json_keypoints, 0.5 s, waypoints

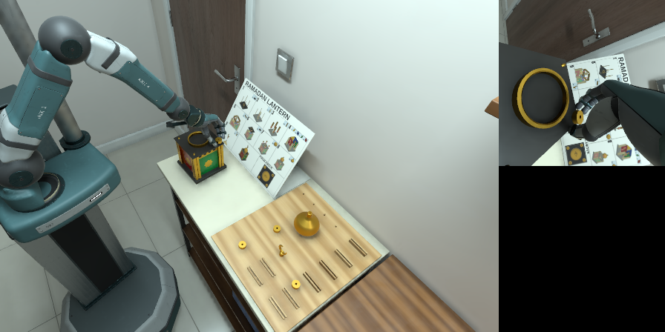R 185 565 162, 39 12 -91, -29 96 0, 32, tips 15 23 124, 24 71 126, 6 70 125. Base. Camera 826 -14 943, -43 52 -73, 75 66 3
{"arm": {"points": [138.1, 550.7, 271.7, 192.6, 540.0, 162.1, 177.5, 590.2, 162.3], "thumb": [14.8, 23.2, 124.3], "index": [24.0, 70.9, 125.5], "middle": [6.2, 70.4, 125.2]}, "base": [0.0, 0.0, 0.000]}

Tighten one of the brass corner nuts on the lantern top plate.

{"arm": {"points": [137.6, 550.5, 271.7, 188.5, 551.7, 162.2, 180.6, 578.0, 162.2], "thumb": [15.5, 32.7, 123.4], "index": [23.5, 62.0, 124.7], "middle": [6.3, 61.8, 124.7]}}
